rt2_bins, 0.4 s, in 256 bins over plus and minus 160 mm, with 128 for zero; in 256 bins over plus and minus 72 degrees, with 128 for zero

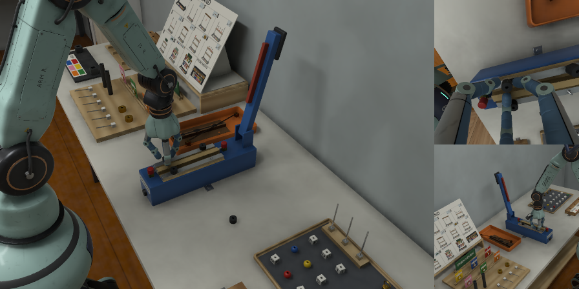R 332 90 104, 0 0 -100, 71 -71 0, 25, tips 0 -21 146, 18 10 147, -18 10 146. Base. Camera 13 -769 863, 39 68 -62, 87 -49 0

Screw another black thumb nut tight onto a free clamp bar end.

0 129 128 128 128 128 216 209 128 128 128 128 128 128 128 128 128 128 128 128
